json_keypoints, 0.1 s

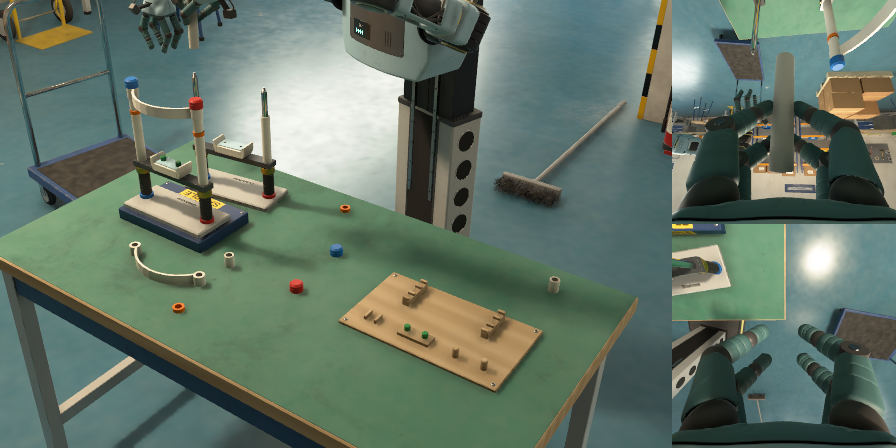R 429 -502 1049, 0 0 -100, 29 -96 0, 29, tips 18 -23 131, 19 23 131, -19 23 131, -19 -22 131. L 513 -178 1230, 14 -69 -71, 98 19 1, 15, tips 18 15 130, 19 -16 131, -19 -6 127, -19 5 127. Base. Camera 1354 1436 1787, -52 -67 -52, -79 61 0
{"right": {"points": [428.9, -502.8, 1169.3, 421.7, -478.7, 1049.4, 435.9, -526.0, 1049.2], "thumb": [18.3, -23.1, 131.3], "index": [18.6, 22.5, 130.8], "middle": [-18.6, 22.7, 131.0], "ring": [-18.6, -22.4, 130.7]}, "left": {"points": [496.3, -94.4, 1314.9, 530.5, -174.2, 1230.3, 496.1, -181.0, 1230.0], "thumb": [18.2, 14.9, 130.2], "index": [18.6, -16.4, 130.9], "middle": [-18.6, -5.5, 127.1], "ring": [-18.6, 5.3, 127.1]}, "base": [0.0, 0.0, 0.000]}

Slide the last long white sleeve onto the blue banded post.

{"right": {"points": [428.6, -500.7, 1170.5, 421.4, -476.8, 1050.6, 435.6, -524.2, 1050.5], "index": [18.6, 22.6, 130.8], "middle": [-18.6, 23.0, 131.0], "ring": [-18.6, -22.7, 130.8]}, "left": {"points": [495.7, -92.0, 1315.5, 522.6, -173.5, 1231.0, 503.0, -177.3, 1230.8], "thumb": [18.2, -0.9, 123.6], "index": [18.6, 11.9, 116.4], "middle": [-18.6, 9.1, 119.0], "ring": [-18.6, -8.7, 119.1]}, "base": [-12.2, -21.6, -0.094]}
